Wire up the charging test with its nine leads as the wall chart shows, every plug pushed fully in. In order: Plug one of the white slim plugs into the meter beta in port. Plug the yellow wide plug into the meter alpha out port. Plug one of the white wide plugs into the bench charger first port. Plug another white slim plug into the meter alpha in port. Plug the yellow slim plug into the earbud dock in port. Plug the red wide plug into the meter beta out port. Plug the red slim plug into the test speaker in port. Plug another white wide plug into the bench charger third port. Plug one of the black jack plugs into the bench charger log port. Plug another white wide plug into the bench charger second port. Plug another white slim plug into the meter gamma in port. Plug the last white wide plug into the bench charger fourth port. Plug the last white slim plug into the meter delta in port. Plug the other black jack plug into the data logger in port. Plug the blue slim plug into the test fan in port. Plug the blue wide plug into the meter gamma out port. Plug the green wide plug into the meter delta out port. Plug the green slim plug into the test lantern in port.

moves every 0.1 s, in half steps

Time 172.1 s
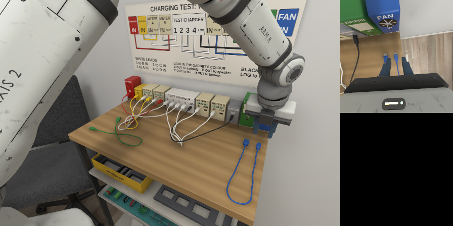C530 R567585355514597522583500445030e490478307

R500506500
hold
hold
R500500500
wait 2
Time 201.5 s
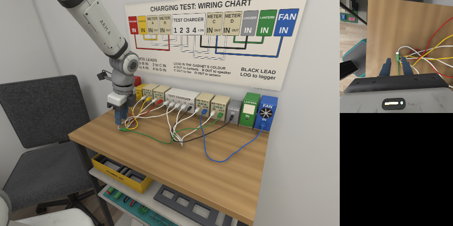C530 R449585386476597509532500595030e443461321

R503496501
R509496499
R526498493500504500500
R545498486500506500500
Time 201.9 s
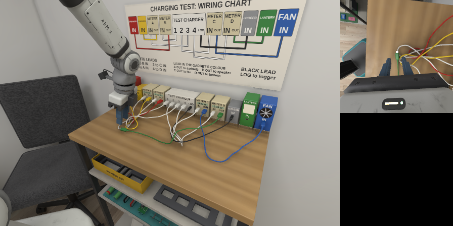C530 R451585385476597509533500595030e443461320

R561498481500508500500
R561498481500508500500
R545502486
R528504492
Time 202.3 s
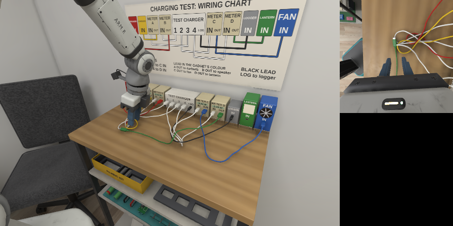C530 R463585382476597510537500593030e448461318

R512506497
R503504498500502500500
hold
hold
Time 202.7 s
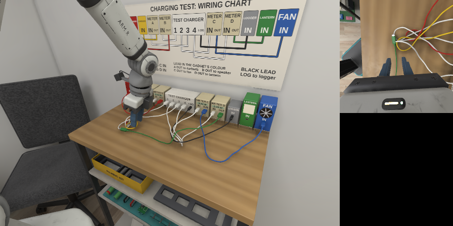C530 R464586381476597510538500593030e449462319

hold
R500514500500500500488
R500528500
R499536498
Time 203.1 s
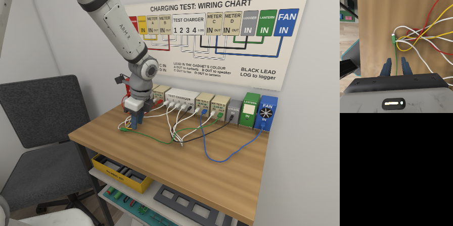C530 R464588381476596510538500592027e450463320

R499536498
R499532498
R500528500
R499520498
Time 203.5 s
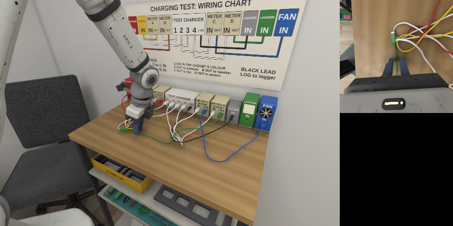C530 R464595381476596510538500592018e452466324

R499514498
R500508500
R500506500
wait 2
R500504500500500500482
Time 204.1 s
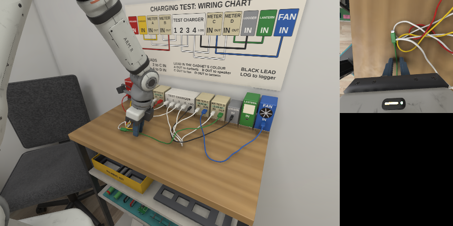C530 R464597381476596510538500592018e452467325

hold
hold
hold
hold
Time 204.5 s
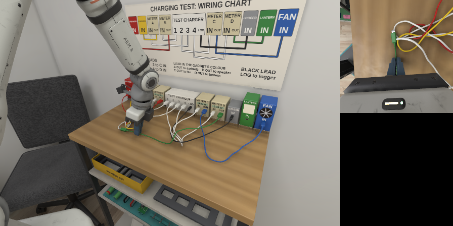C530 R464597381476597510538500592002e452466325

hold
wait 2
R505494497500500500500
R513486490500502500500
R527484471500510500500
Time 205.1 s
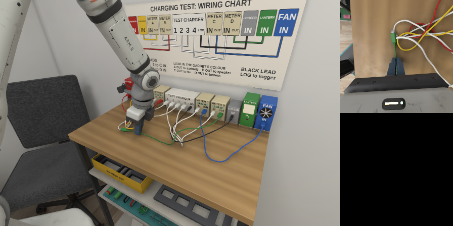C530 R465596380476597510539500592002e453466324

R539490457500518500500
R544496454500518500500
R539502460500514500500
R525508475499508498500
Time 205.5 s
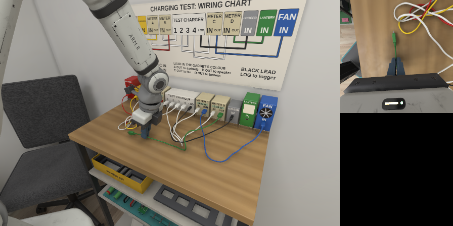C530 R472595372477596513548500588002e456464318

R513514487
R504512495498502501500
hold
R502500499500500500500
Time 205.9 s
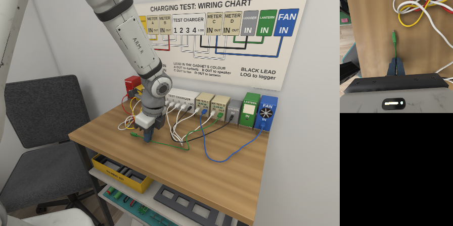C530 R475597370477596513551500586002e457464319

hold
hold
R500500500500500500510
R498500501500500500506
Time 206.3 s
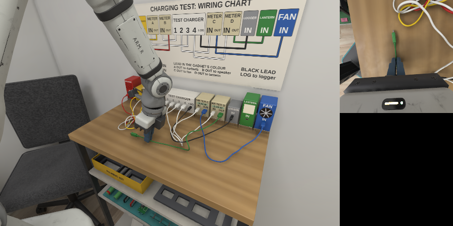C530 R475597370477597513550500586002e457464318

hold
hold
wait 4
R502486499
R500470500
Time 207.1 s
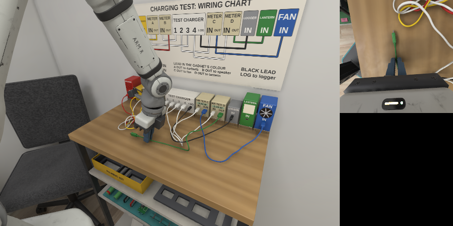C530 R475596370477597513550500586006e457464318

R498448501
R490440504500500500524
R477452512500502500500
R459474521500504500500
